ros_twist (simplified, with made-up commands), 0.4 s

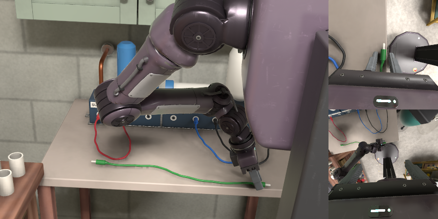R 373 44 588, 0 0 -100, 0 -100 0, 110. L 339 37 16, 1 -43 -90, -100 -2 0, 28. Base. Camera -613 203 686, 89 10 -44, 14 -99 4

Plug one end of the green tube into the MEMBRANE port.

right_twist: {linear: {x: 0.000, y: 0.000, z: 0.000}, angular: {x: 0.00, y: 0.00, z: 0.00}}
right_gripper: {position: 0.110}
left_twist: {linear: {x: -0.002, y: 0.000, z: 0.000}, angular: {x: 0.00, y: 0.00, z: 0.00}}
left_gripper: {position: 0.000}
cmd_vel: {linear: {x: 0.000, y: 0.000}, angular: {z: 0.000}}
